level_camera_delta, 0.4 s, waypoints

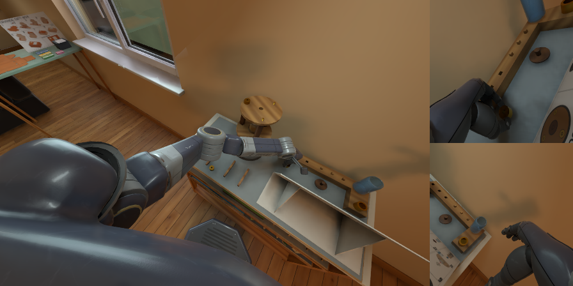R 664 423 34, 0 100 0, 39 0 92, 96, tips 15 -12 123, 21 106 124, 4 106 125, -13 107 122, -28 104 102. L 377 672 336, 0 100 0, -91 0 -41, 11, tips 16 -28 124, 15 -64 126, 7 -44 69, -10 -40 62, -21 -39 56. Base. Head 23 55. Camera 723, 0 82 57, 100 0 0

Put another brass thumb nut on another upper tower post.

R500500500500500500500 L500399500500500500489t501489497i501511497m500500496r500500497l500500497 B500500500
